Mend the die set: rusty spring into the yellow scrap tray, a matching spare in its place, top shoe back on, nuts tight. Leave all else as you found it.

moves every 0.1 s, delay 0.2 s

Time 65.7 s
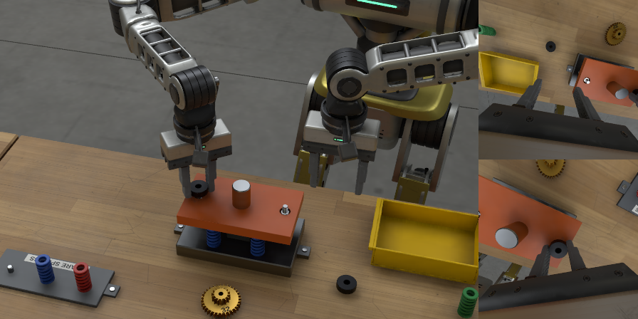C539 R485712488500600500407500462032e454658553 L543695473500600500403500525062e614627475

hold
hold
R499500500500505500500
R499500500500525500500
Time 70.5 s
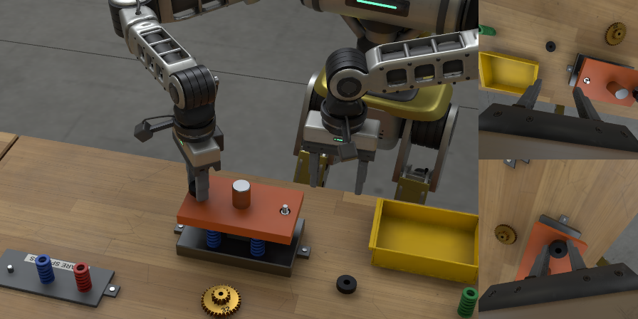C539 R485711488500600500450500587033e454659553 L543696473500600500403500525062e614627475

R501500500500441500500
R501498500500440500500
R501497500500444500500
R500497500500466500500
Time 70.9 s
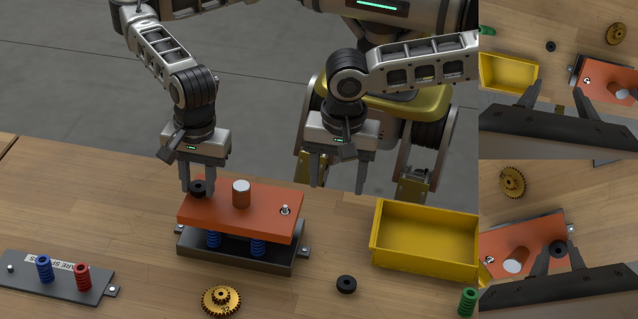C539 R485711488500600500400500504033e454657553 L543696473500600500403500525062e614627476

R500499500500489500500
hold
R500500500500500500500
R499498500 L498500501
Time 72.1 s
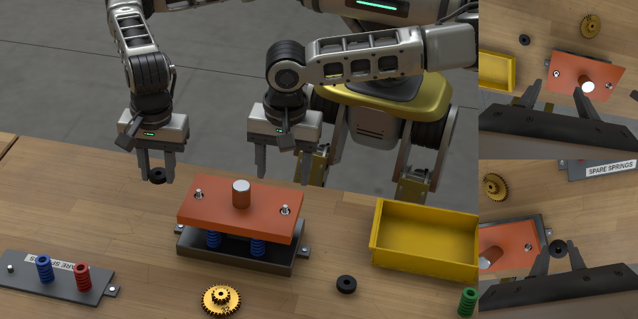C539 R465708492500600500403500526033e451656561 L519696480501600500403501525062e593630481

R487542502500512501500 L476528506
R496542500500504501500 L492536501
R501539499e503512497 L500531499
R501534500500500500500e503510496 L501521499
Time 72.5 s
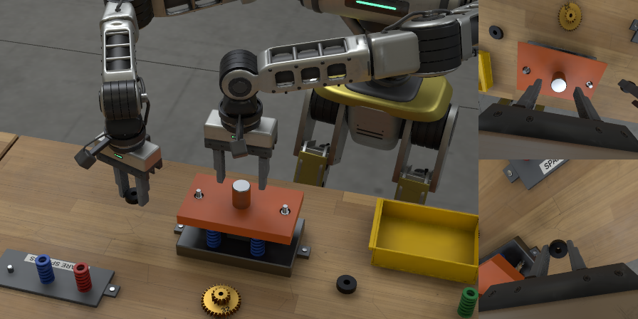C539 R455723494500600500415500553033e450661565 L504705484501600500403501525062e575638489

R500525501e502508497 L500511500
R500516500
R500507500
hold
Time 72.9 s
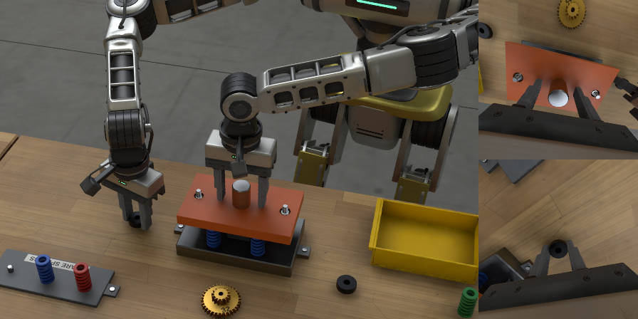C539 R455737494500600500416500554033e451667564 L504713483500600500403500525062e575643489

hold
R500502500500500500517 L500500500500500500460
L500500500500500500460
L500500500500500500460
R500499500
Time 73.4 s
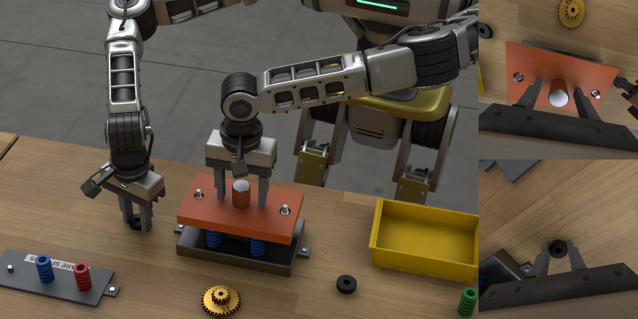C539 R455738494500600500416500554041e451667564 L504712484500600500403500525062e575643488

L500500500500500500460
L501500499500500500469
L500498499
L500488500
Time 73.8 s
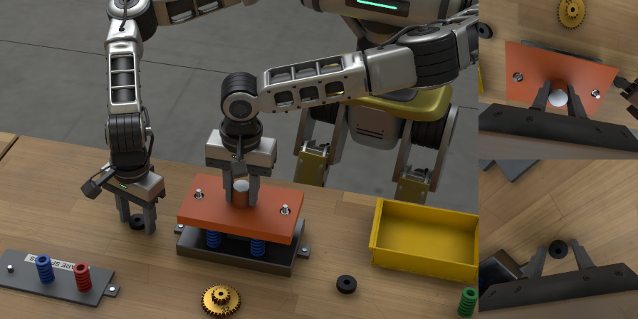C539 R455738494500600500416500554050e451667564 L504712484500600500403500525032e575643488

R500498500 L500476500
R501486500 L500463499
R503473500499500500497 L502453499
R509464498497498502500 L509454496
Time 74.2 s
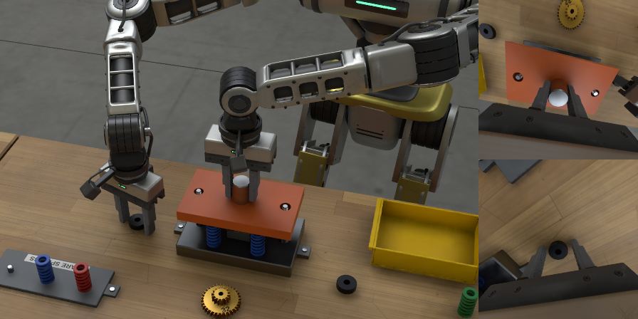C539 R455737493500600500416500554050e451667564 L504708483501600501403501525032e575642489

R517458496494495504496 L519462492e520476492
R528456492491493505500 L536478484e534479483
R536457491488491506497 L549489477e548485476
R542462493487490507500 L556495474e554490477
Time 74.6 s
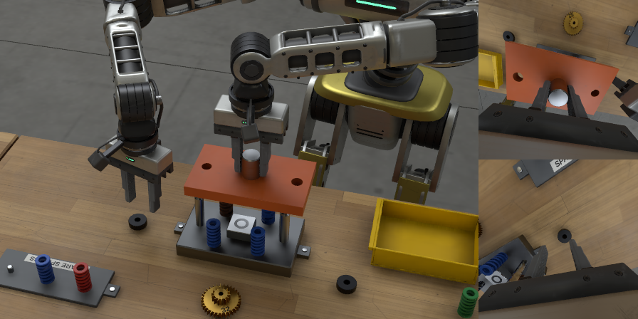C539 R461721492496600493413500549043e449661566 L510693481500600500403500525032e580632487

R547469498486490506500 L556495474e554492482
R551480506485490505500 L556495475e553495486
R552492511486490505500 L556495475e553496491
R543510511489492503500 L556496475e552498495
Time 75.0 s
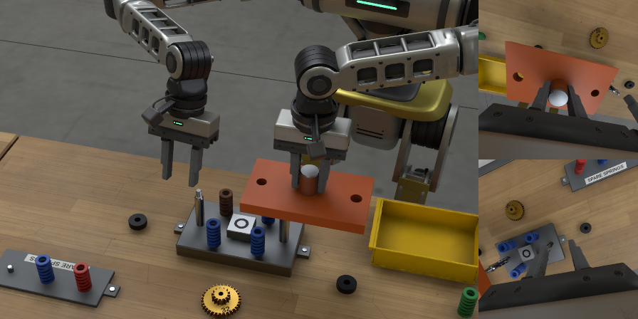C539 R483705490489594468406500534040e449656568 L538693468500600500403500525032e609628476

R530526509492494502500 L555495475e550501498
R516537505 L554494475e549502502
R506540502 L555495475e547503505
R500533501 L554495475e544503508
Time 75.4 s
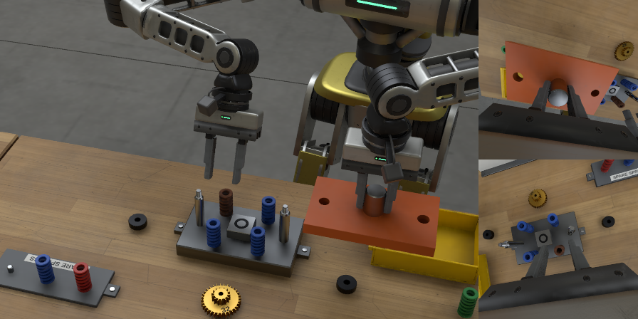C539 R496712494488589456403500525040e449660567 L559693458500600500403500525032e626628474

R499522502 L550495477e538505509
R499511501 L539494483e529505508
R500503501 L526494489e519503506
L512494495e508500503
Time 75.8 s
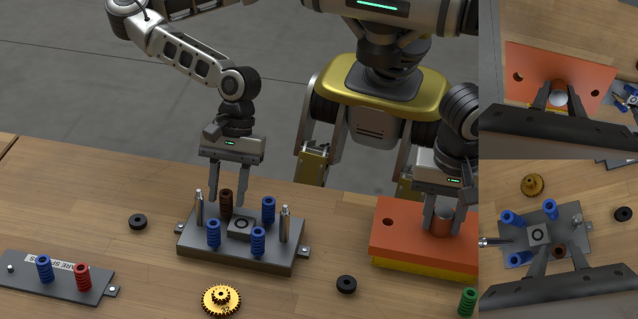C539 R497725494488589456403500525040e450666566 L583694448500600500403500525032e646631477

Le501498501
hold
hold
hold
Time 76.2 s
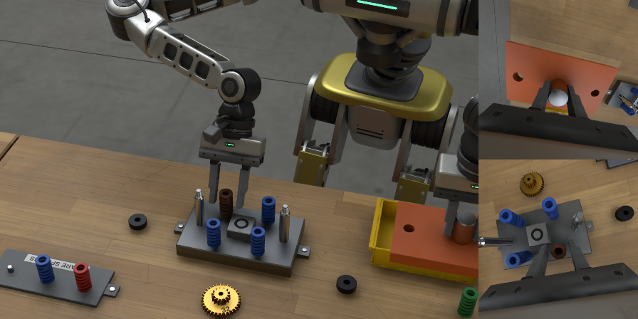C539 R497725494489589456403500525040e450666566 L588694445500600500403500525032e651632479

hold
L499493501
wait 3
R500499501500500500460
hold
hold
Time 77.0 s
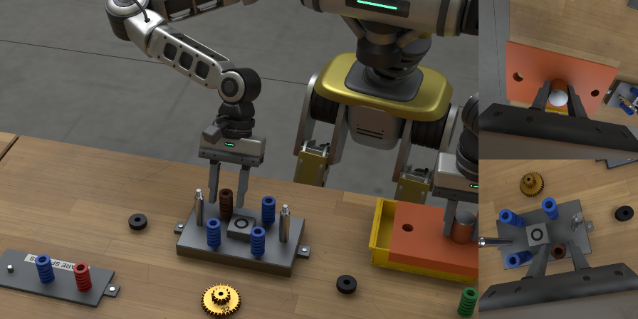C539 R497725494488589456403500525032e450666566 L587694445500600500403500525032e651632479

hold
R500492501
R500479501
R500467501
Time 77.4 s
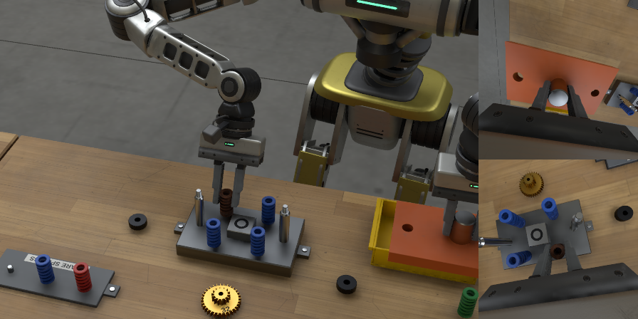C539 R497724494488589457403500525024e450666566 L587694445500600500403500525032e651632479

R500459501
R506457500500499500500
R517460498499497500500
R533471495499495500500
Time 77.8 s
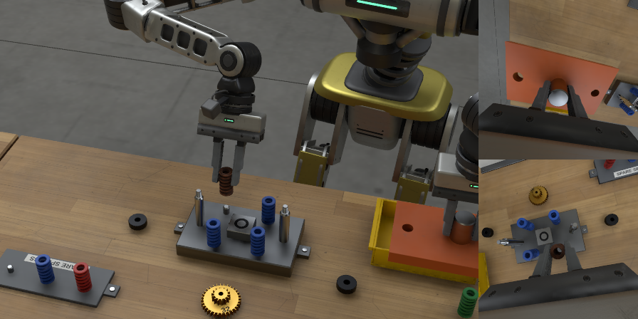C539 R497709494489589456403500525024e449661566 L587694445500600500403500525032e651632479

R549488492500492500500e517492458 L500493501
R559500490500490500500
R562503490500490500500
R562506490500490500500
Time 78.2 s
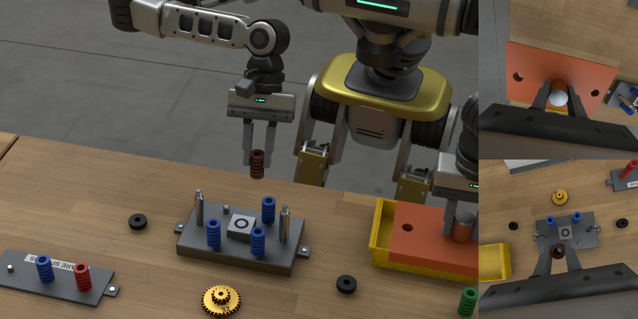C539 R514700491493589455401500516024e454655554 L587693445500600500403500525032e651632479

R561509490500489499500
R560513491500489499500
R560517492499489499500
R559519491499490500500
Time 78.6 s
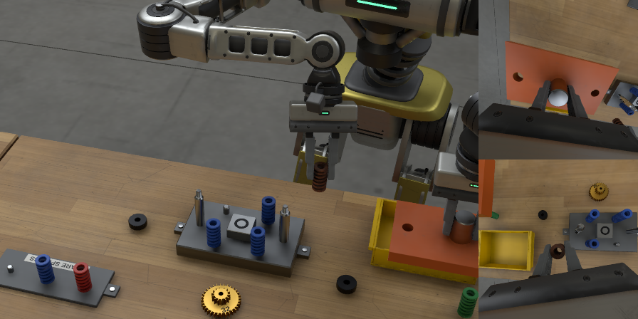C539 R545704486501590455400500498024e474658529 L587693445500600500403500525032e651632479

R556521491499490500500
R548519493500491499500
R535513496500493499500
R520507498499496500500
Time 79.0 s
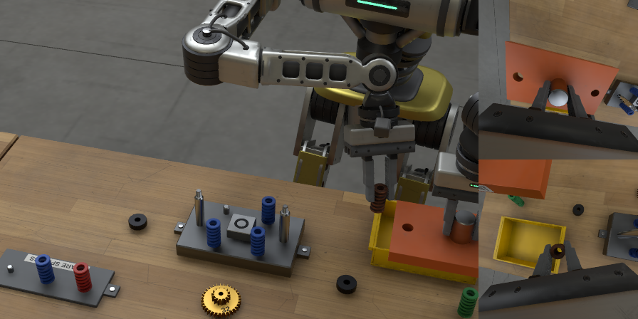C539 R567712482507589456401500485024e490661520 L587693445500600500403500525032e651632479

R508503499
hold
hold
hold
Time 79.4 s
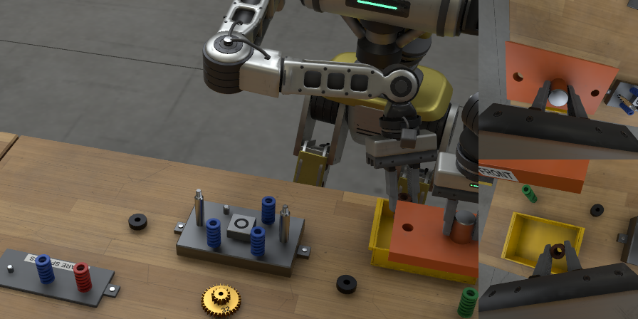C539 R575715481509589455402500480024e498663517 L587693445500600500403500525032e651632479

hold
R499510501
R499522501
R500528501
R500528501
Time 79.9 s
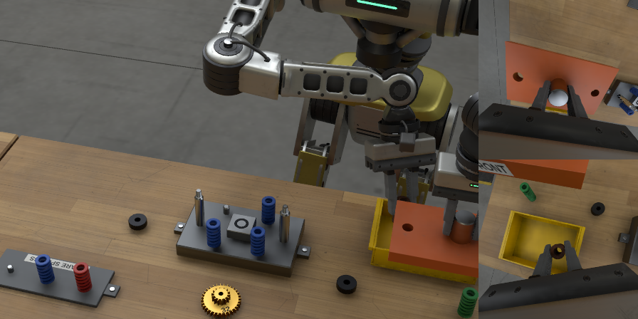C539 R574720481509589456402500480024e498666518 L587693445500600500403500525032e651632479

R500522501
R500514501
R500506501
hold
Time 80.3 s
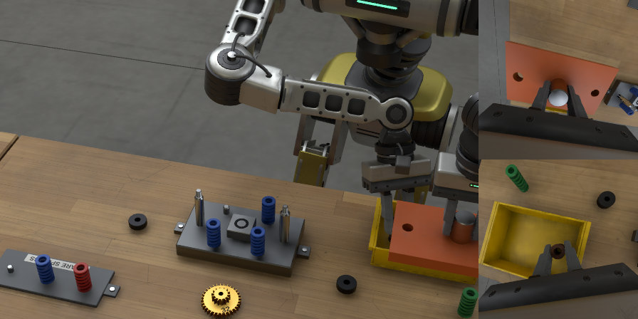C539 R574730481509589456402500480024e499670518 L587693445500600500403500525032e651632479

hold
R500501502500500500518
hold
hold
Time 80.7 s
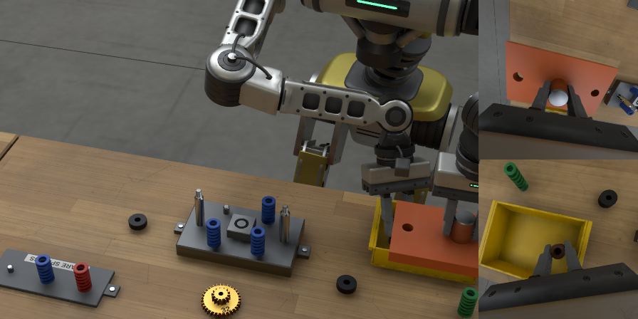C539 R574731481509589455402500480039e499671518 L587693445500600500403500525032e651632479

hold
R500492500e499500500
R500480500
R493468500500501500500
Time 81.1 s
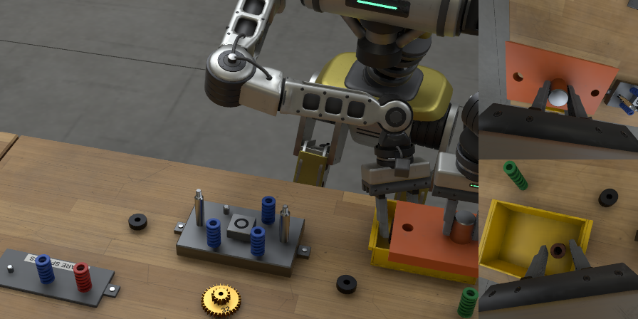C539 R574731481509589455402500480042e499671518 L587693445500600500403500525032e651632479

R482462498500503500500
R468463496500505500500
R455469494500508500500
R446474493500509500500
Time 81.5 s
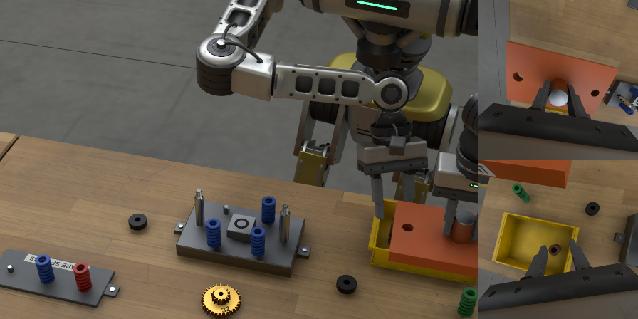C539 R569717480508589455402500483042e495665518 L587693445500600500403500525032e651632479

R443478492500509500500
R442482492500510500500
R441487492500510500500
R440491491500510500500
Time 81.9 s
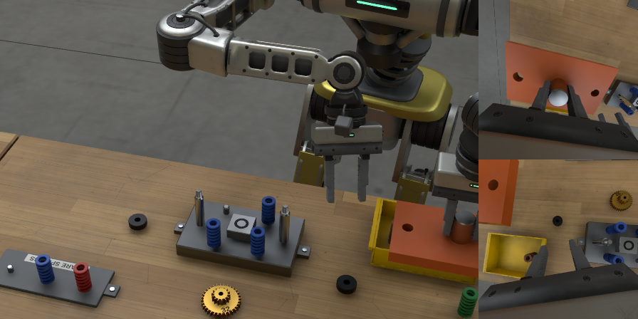C539 R545706477502589455400500496042e479658526 L587693445500600500403500525032e651632479

R439496492500510500500
R439499492500510501500
R439500492500510501500
R440500492500509500500
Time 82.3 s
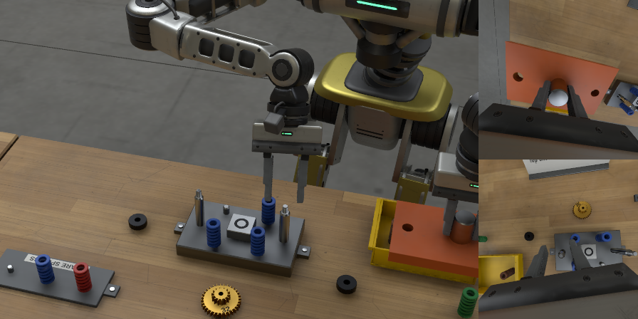C539 R518703473495589455401501512042e464656539 L587693445500600500403500525032e651632479

R439499492500509500500
R439499492500510500500
R440500492500510500500
R440502492499510501503
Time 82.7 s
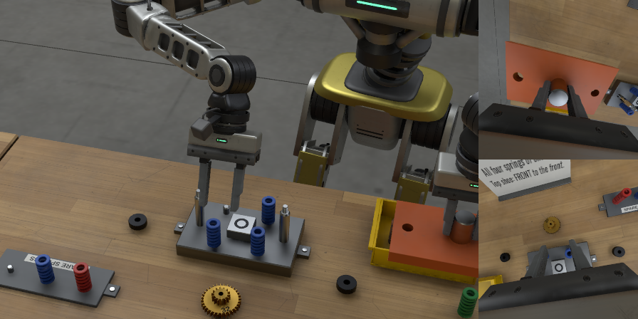C539 R491703468489589457403500526042e456656550 L587693445500600500403500525032e651632479

R439505493499510501500
R440509493500509500500
R441513492500509500500
R442516493499510501500
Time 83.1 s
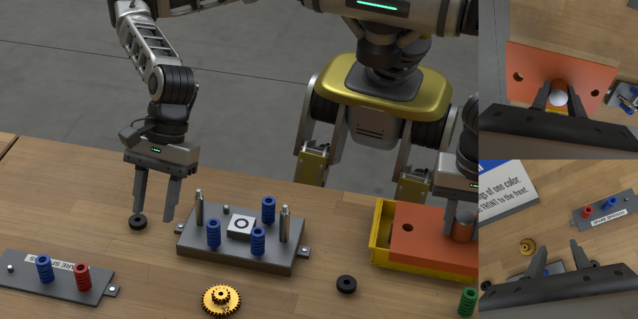C539 R464705465482589459408500540045e453656556 L587693445500600500403500525032e651632479

R443518493499510501500
R444518493500509500500
R446518492500509500500
R454516493499508501500
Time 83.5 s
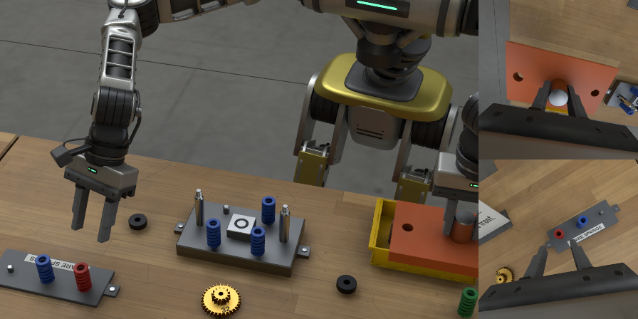C539 R439712461477589462415500553045e453659555 L587693445500600500403500525032e651632479

R466512495499506501500
R480506497
R493502499500501500500
hold
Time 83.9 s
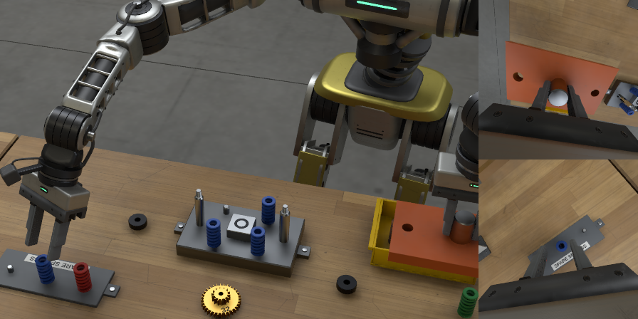C539 R420719458472589464421500562045e459663547 L587693445500600500403500525032e651632479

hold
hold
hold
R499511501
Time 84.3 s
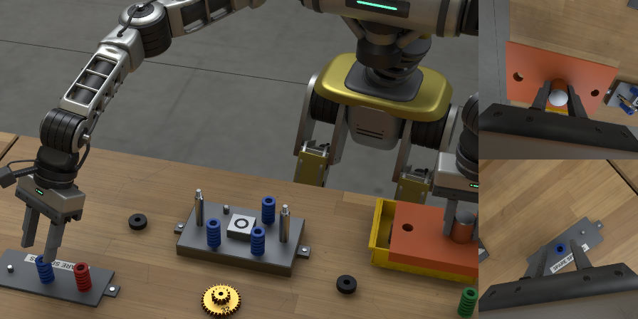C539 R419719458472589464421500562045e460663545 L587693445500600500403500525032e651632479

R499523500
R500526500
R500520501499500500460
R500511501499500500460
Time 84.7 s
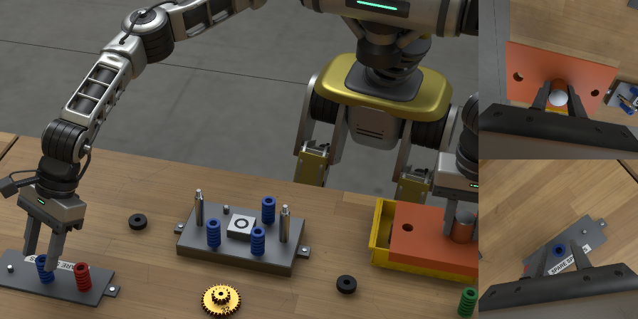C539 R419726458472589465421500562045e461666544 L587693445500600500403500525032e651632479

R499503501500500500460
hold
R500500501
hold
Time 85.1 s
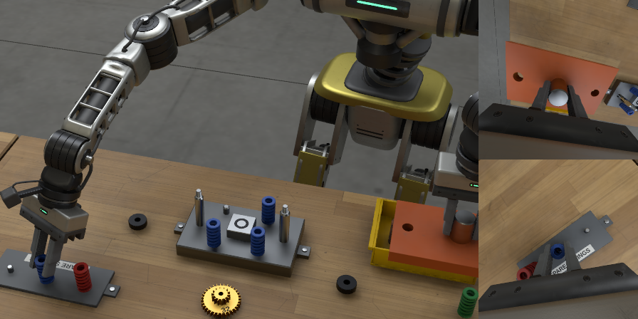C539 R419730458472589464421501562023e462668543 L587693445500600500403500525032e651632479

hold
R500488501
R502475501
R510465505
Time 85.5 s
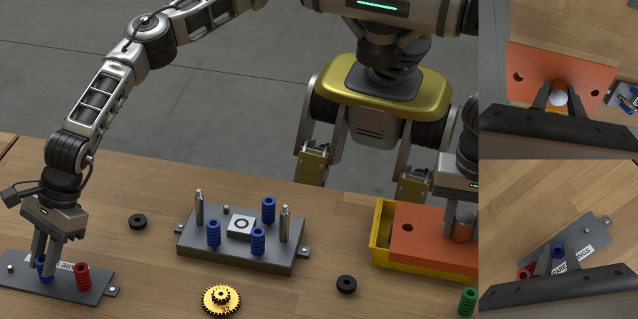C539 R419730458472589464421500562023e462668543 L587693445500600500403500525032e651632479

R522462511500499500500
R533464517500498500500
R543467520500497500500
R549470523500497500500
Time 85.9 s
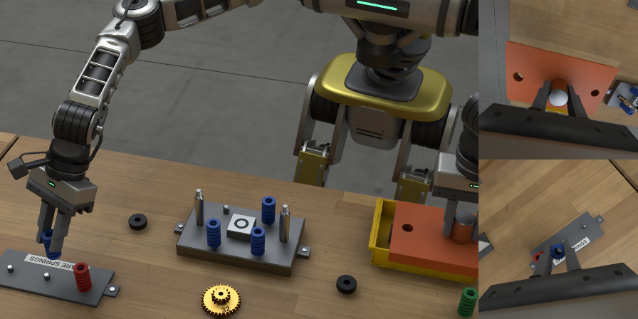C539 R426715461472589464421500561023e457662550 L587693445500600500403500525032e651632479

R552472524500497499500
R554478525500497499500
R555484527501497500500
R556490527500497500500
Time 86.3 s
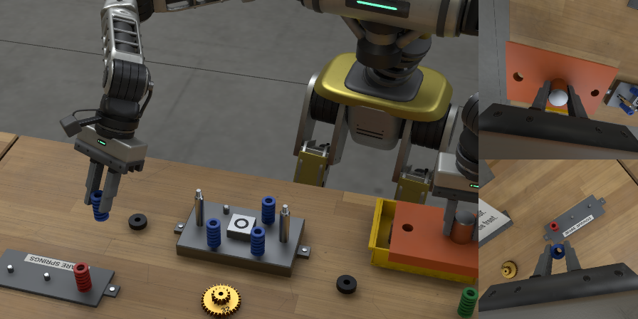C539 R447702471474589462418500557023e450656562 L587693445500600500403500525032e651632479

R557495528500497499500
R558498528500497499500
R558500527500496499500
R556505526501496499500
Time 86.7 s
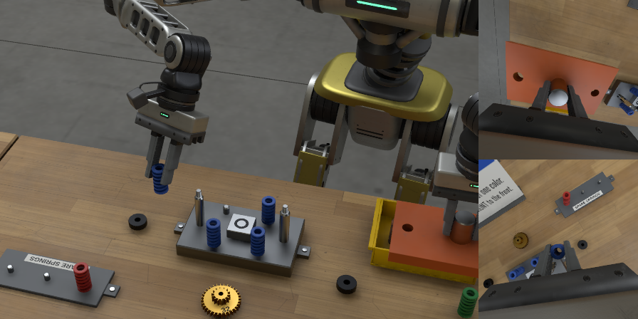C539 R472699483475589461416500554023e449654567 L587693445500600500403500525032e651632479

R551511525501497500500
R534526517
R514540507
R504540502
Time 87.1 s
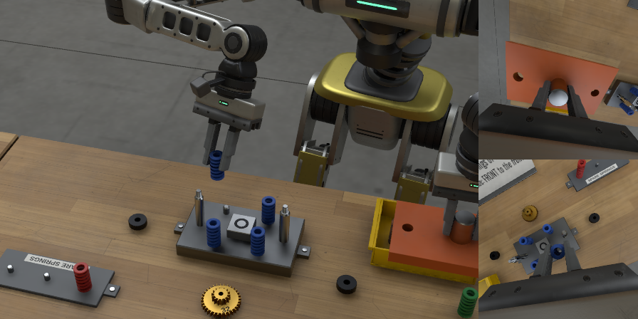C539 R495705494477589460413499550023e451657560 L587693445500600500403500525032e651632479

R501530501
R501516501e500503500
Re500500500
hold
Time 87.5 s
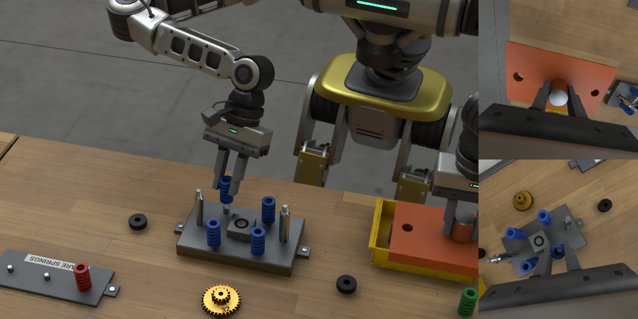C539 R496718494477589461413500550023e452663560 L587693445500600500403500525032e651632479

hold
R499507501
R499514501
R500515501
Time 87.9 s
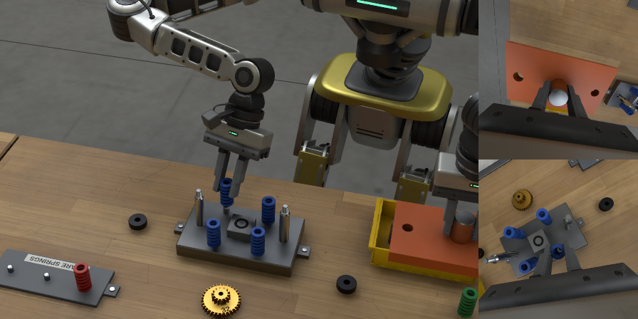C539 R496719494477589461413500550023e452664560 L587693445500600500403500525032e651632479

R501512501
R500507501
hold
R500501501500500499500
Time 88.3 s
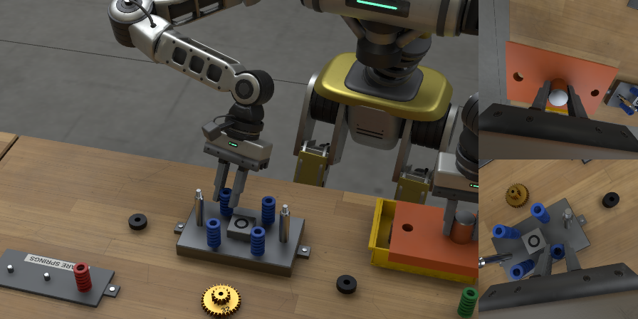C539 R496725494477589461413500550023e452666560 L587693445500600500403500525032e651632479

hold
hold
R501501501500500500519
hold
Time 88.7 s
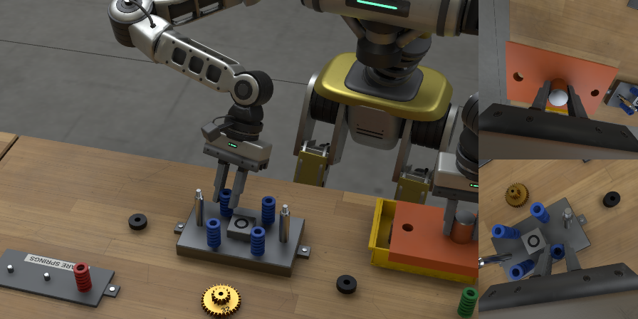C539 R496725494478589460413500550023e452666560 L587693445500600500403500525032e651632479

R500500501
hold
R499497501 L498494502
R500486501 L487494507
R500474501 L474494513
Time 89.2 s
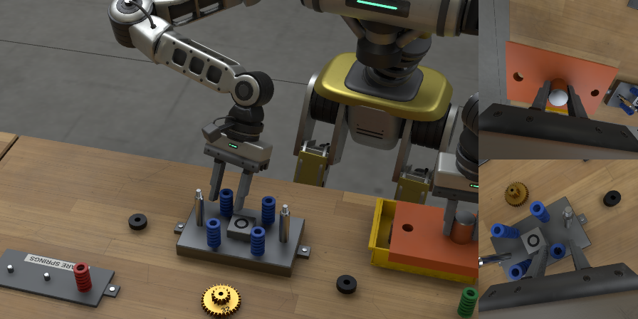C539 R496725494478589461413500550042e452666560 L587693445500600500403500525032e651632479

R499465501 L461493519
R496461500501500499504 L454493523e464491493
R480469500506498497500 L450493524e459491494
R462481500511496494505 L449493524e457492496
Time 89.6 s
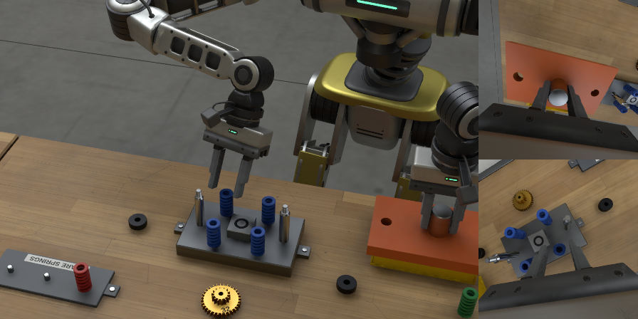C539 R496715494478589460413500550042e451662560 L577694450500600500403500525032e644631477

R450491500514496492500 L449494524e455494498
R445498500516495492505 L449494525e454495501
R444503500517495492500 L450494524e453497504
R447507500516495493500 L450494524e453498508
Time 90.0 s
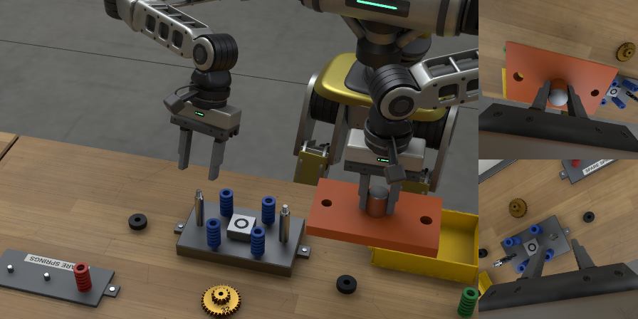C539 R478706494488596476411500545056e448655569 L552693462501600500403500525032e619628475

R458520501512496495500 L450494524e452500511
R471534501508497497500 L450493524e452502514
R485543501505498499500 L451493524e452502518
R495544501502499500503 L451495523e453506521
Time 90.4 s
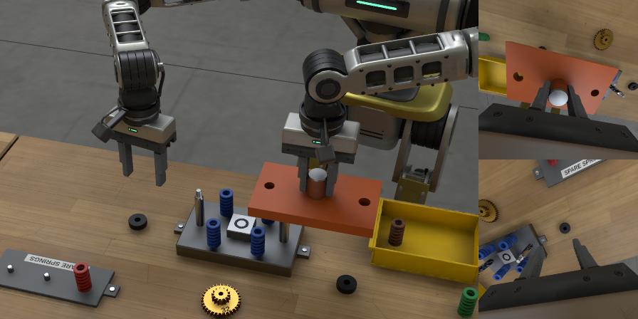C539 R459710494499600496408501540056e449656567 L532693471501600500403500525032e603628477

R500536501 L454500521e455511523
R500526501 L461507519e460513523
R501513500 L478513511e477513513
L494515502e492509503
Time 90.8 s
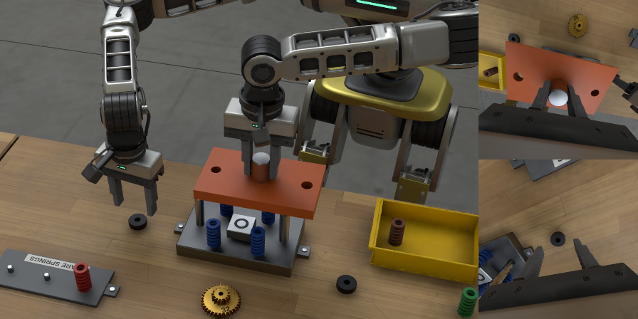C539 R455730494500600501407500538059e450664565 L508695482500600501403500525032e577634489

R501499500 L503508497e501504498
Le501501498
L501494500
hold
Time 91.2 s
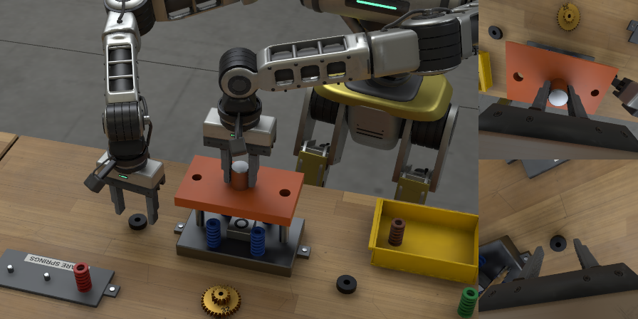C539 R455732494500600500407500538059e450664564 L504702484500600500403500525032e575638489

hold
hold
L502494500e500496500
R501499500 Le501496500
